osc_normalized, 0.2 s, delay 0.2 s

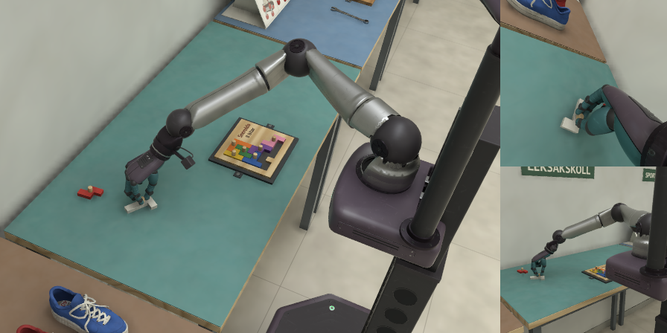R 632 175 31, 0 1 -100, 59 81 0, 5, tips 15 36 125, 25 55 126, 7 57 126, -10 40 66, -22 39 59. Base. Camera 37 1152 1256, 22 -69 -69, -91 -39 11

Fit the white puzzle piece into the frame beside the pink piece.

[-0.025, -0.036, 0.101, -0.001, 0.002, -0.056, 1.00, 0.000, 0.000, 0.000, -0.004, 0.007, 0.001, 0.000, 0.000, 0.000, 0.000, 0.002, -0.006, 0.000, 0.000, 0.000, 0.000, 0.000, 0.000]
